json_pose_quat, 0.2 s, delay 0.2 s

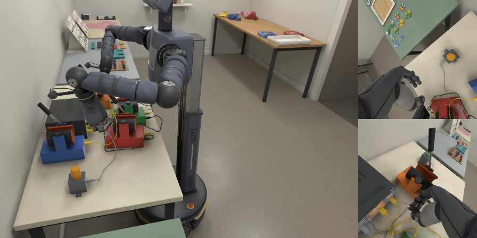R 387 -258 965, 13 27 -95, 10 -96 -26, 10, tips 16 33 124, 24 58 125, 6 59 124, -10 43 56, -22 42 51. L 441 371 1133, -24 -63 -74, 14 -78 61, 29, tips 15 -25 124, 23 -68 126, 6 -69 125, -10 -40 66, -22 -39 59. Base. Camera 457 1328 1711, -30 -80 -52, -94 33 4
{"right": {"position": [0.387, -0.258, 0.965], "rotation": [0.132, -0.988, -0.040, -0.073], "gripper": 0.010, "thumb": [0.016, 0.033, 0.124], "index": [0.024, 0.058, 0.125], "middle": [0.006, 0.059, 0.124], "ring": [-0.010, 0.043, 0.056], "little": [-0.022, 0.042, 0.051]}, "left": {"position": [0.441, 0.371, 1.133], "rotation": [0.332, 0.933, 0.024, -0.137], "gripper": 0.029, "thumb": [0.015, -0.025, 0.124], "index": [0.023, -0.068, 0.126], "middle": [0.006, -0.069, 0.125], "ring": [-0.010, -0.040, 0.066], "little": [-0.022, -0.039, 0.059]}, "base": [0.000, 0.000, 0.000]}

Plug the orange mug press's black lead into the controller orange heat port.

{"right": {"rotation": [0.132, -0.988, -0.039, -0.072], "gripper": 0.000, "thumb": [0.020, 0.054, 0.117], "index": [0.022, 0.047, 0.121], "middle": [0.005, 0.051, 0.121], "ring": [-0.010, 0.043, 0.055]}, "left": {"rotation": [0.332, 0.933, 0.025, -0.137], "thumb": [0.014, -0.024, 0.124], "index": [0.023, -0.069, 0.126], "little": [-0.021, -0.039, 0.058]}}
